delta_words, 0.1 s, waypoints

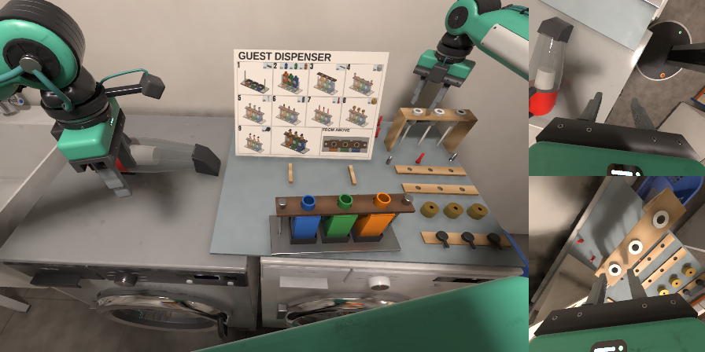R 438 384 594, 0 100 -1, 74 -1 -68, 38. L -233 315 271, 0 100 0, 22 0 -97, 54. Base. Camera 566, 0 76 65, 100 0 0

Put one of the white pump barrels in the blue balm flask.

R left 1 down 11 away 3 L right 0 cw 1 B500500500
